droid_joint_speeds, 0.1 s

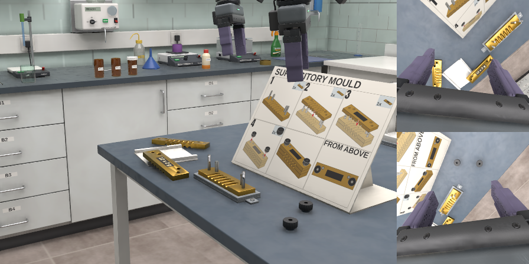R joints 8 100 -37 124 -53 -12 -16, 315 -468 316, 14 -1 -99, -74 -67 -10, 94. L joints 86 8 -105 89 -63 -4 -64, 447 -62 312, 3 -20 -98, -82 -56 9, 94. Torso joints 722. Base. Camera -338 -1195 438, 49 83 -25, 86 -51 0

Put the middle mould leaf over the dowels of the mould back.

[0.00, 0.01, 0.00, 0.00, 0.00, 0.00, 0.00, 0.00, -0.47, 0.42, 0.05, 0.02, 0.61, -0.02, -0.54, 0.00, -0.001, 0.000, 0.000, 0.00]
